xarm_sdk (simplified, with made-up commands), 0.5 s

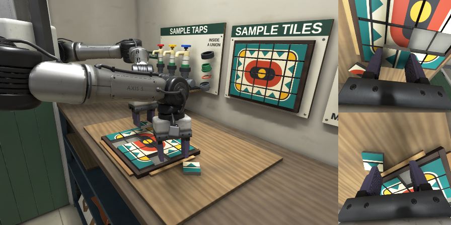R 588 -344 68, 6 -9 -99, -98 -20 -4, 57. L 489 -121 77, 0 1 -100, -83 -55 -1, 47. Base. Camera 556 -833 352, 4 95 -32, 100 -3 2
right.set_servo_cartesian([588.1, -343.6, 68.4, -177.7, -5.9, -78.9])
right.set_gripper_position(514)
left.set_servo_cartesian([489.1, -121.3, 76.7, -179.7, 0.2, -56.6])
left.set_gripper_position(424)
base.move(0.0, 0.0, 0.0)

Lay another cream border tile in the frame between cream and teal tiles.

right.set_servo_cartesian([638.4, -349.8, 60.5, -179.5, -0.6, -92.7])
left.set_servo_cartesian([420.5, -197.0, 66.1, -180.0, 0.4, -55.5])
left.set_gripper_position(344)
base.move(0.1, -0.1, 0.0)
